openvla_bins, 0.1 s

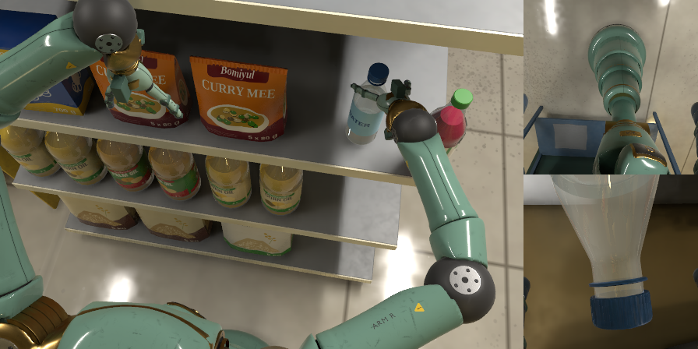R 219 -164 922, -10 -55 83, -99 7 -7, 83, tips 0 -50 96, 0 49 97. L -165 -92 703, 3 43 90, 98 15 -10, 83, tips 0 50 96, 0 -49 97. Camera 1972, -3 -43 -90

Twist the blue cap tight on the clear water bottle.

129 131 129 133 127 121 255 128 128 128 128 128 128 128 128 128 128 128 128 255 128 128 128 128 128 128
